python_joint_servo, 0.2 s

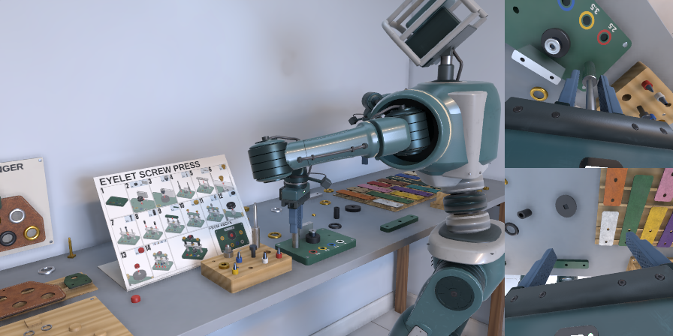R joints 88 80 -84 124 -88 94 -136, 351 -339 192, -1 -1 -100, 0 -100 1, 110. L joints 78 48 -95 121 -104 83 84, 368 172 82, 0 1 -100, -19 98 1, 30. Torso joints 430. Base. Camera -272 1241 540, 58 -78 -22, -81 -59 -3
right.servo_j([1.532, 1.394, -1.473, 2.162, -1.543, 1.637, -2.374])
right.gripper.move(0.110)
left.servo_j([1.362, 0.846, -1.663, 2.104, -1.820, 1.442, 1.471])
left.gripper.move(0.030)
torso.move(0.430)
base.move(0.000, 0.000, 0.000)

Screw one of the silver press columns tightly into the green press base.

right.servo_j([1.532, 1.394, -1.473, 2.162, -1.543, 1.638, -2.374])
left.servo_j([1.322, 0.850, -1.616, 2.102, -1.830, 1.468, 1.941])
